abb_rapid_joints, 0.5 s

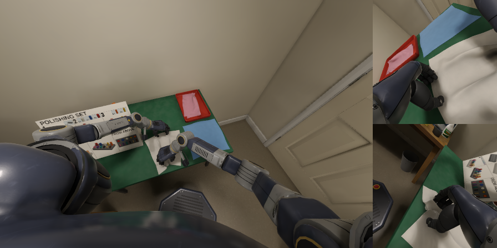R joints -11 35 -65 59 68 -58 -68, 301 174 19, -1 2 -100, -47 88 2, 34, tips 15 22 124, 21 71 125, 4 71 125, -12 72 122, -27 73 109. L joints 63 62 -119 66 -61 33 104, 471 262 15, 1 -1 -100, -54 84 -2, 44, tips 15 -17 124, 21 -76 125, 4 -76 125, -12 -77 121, -28 -79 109. Torso joints 685. Base. Head 12 56. Camera 103 17 755, 55 12 -83, 21 -98 0
T_ROB_R: MoveAbsJ [-11.5,34.8,-64.7,58.6,67.7,-58.0,-68.3], vmax, fine, tool0;
T_ROB_R: g_MoveTo 34.3;
T_ROB_R: Set_thumb [15.2,22.0,124.5];
T_ROB_R: Set_index [21.0,71.2,125.4];
T_ROB_R: Set_middle [3.9,71.3,125.4];
T_ROB_R: Set_ring [-12.1,71.5,121.9];
T_ROB_R: Set_little [-27.3,73.5,109.3];
T_ROB_L: MoveAbsJ [62.8,61.7,-119.2,66.1,-61.4,32.6,104.0], vmax, fine, tool0;
T_ROB_L: g_MoveTo 44.3;
T_ROB_L: Set_thumb [14.8,-16.9,123.7];
T_ROB_L: Set_index [20.9,-76.2,125.0];
T_ROB_L: Set_middle [3.6,-76.1,125.1];
T_ROB_L: Set_ring [-12.5,-77.0,121.5];
T_ROB_L: Set_little [-27.8,-78.7,109.1];
Set_torso [685.5];
Set_base [0.0,0.0,0.0];
Set_head [12.0,56.0];

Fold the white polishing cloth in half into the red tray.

T_ROB_R: MoveAbsJ [-11.1,34.8,-64.8,59.5,67.4,-58.6,-67.6], vmax, fine, tool0;
T_ROB_R: g_MoveTo 46.6;
T_ROB_R: Set_thumb [15.3,14.6,124.3];
T_ROB_R: Set_index [21.1,79.2,125.5];
T_ROB_R: Set_middle [3.9,79.4,125.5];
T_ROB_R: Set_ring [-12.1,79.6,122.0];
T_ROB_R: Set_little [-27.3,81.6,109.3];
T_ROB_L: g_MoveTo 44.9;
T_ROB_L: Set_thumb [14.5,-16.8,123.7];
T_ROB_L: Set_middle [3.5,-76.3,125.1];
T_ROB_L: Set_ring [-12.4,-76.7,121.4];
T_ROB_L: Set_little [-27.7,-78.9,109.1];
Set_base [0.1,0.0,0.0];
